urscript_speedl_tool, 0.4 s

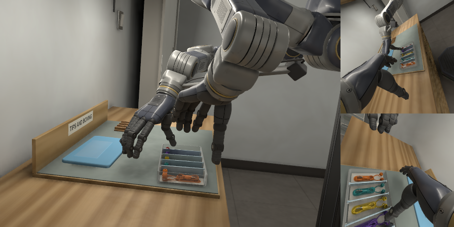R -18 253 753, 1 100 -4, -61 -3 -79, 96, tips 15 -27 114, 21 120 116, 4 120 117, -13 120 113, -28 115 94. L 75 168 578, -6 98 19, 30 20 -93, 96, tips 15 12 123, 21 -106 124, 4 -106 125, -13 -107 122, -28 -104 102. Base. Camera 313, 2 21 98, 100 -8 0

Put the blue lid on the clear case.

speedl(in_tool([-0.154, 0.037, 0.006, 0.03, -0.04, 1.17]), a=5) # right
rq_move(0) # right
set_thumb([0.000, 0.001, 0.003]) # right
set_index([-0.003, -0.001, 0.001]) # right
set_middle([0.000, -0.004, 0.001]) # right
set_ring([0.000, 0.000, 0.000]) # right
set_little([0.000, 0.000, 0.000]) # right
speedl(in_tool([0.000, 0.000, 0.000, 0.00, 0.00, 0.00]), a=5) # left
rq_move(0) # left
set_thumb([0.000, 0.000, 0.000]) # left
set_index([0.000, 0.000, 0.000]) # left
set_middle([0.000, 0.000, 0.000]) # left
set_ring([0.000, 0.000, 0.000]) # left
set_little([0.000, 0.000, 0.000]) # left
set_base([0.000, 0.000, 0.000])
